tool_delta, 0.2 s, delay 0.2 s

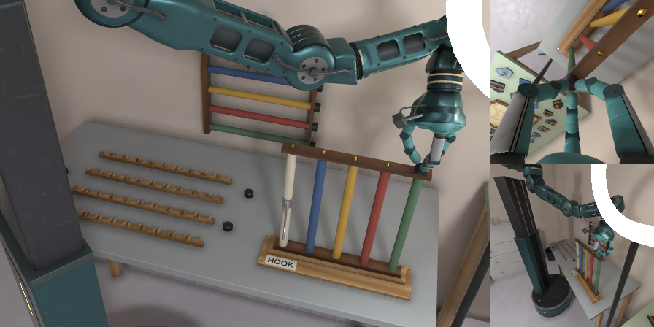R 365 681 829, 0 100 1, 8 0 100, 12, tips 0 -15 151, 12 7 151, -12 7 151. Base. Camera 1759, 1 64 76, 100 -2 0

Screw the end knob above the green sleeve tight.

R501500499500500405513t500495501i506503501m495503501 B500500500
